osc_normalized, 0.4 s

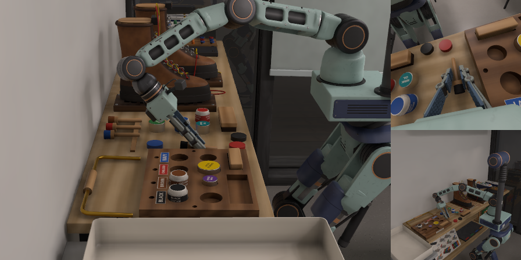R 483 238 25, -64 1 -77, 2 100 0, 22. Base. Camera 536 1825 687, -3 -93 -37, -100 3 1

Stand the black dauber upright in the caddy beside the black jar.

[-0.002, 0.001, -0.002, 0.000, 0.001, 0.015, 0.99, 0.000, 0.000, 0.000]
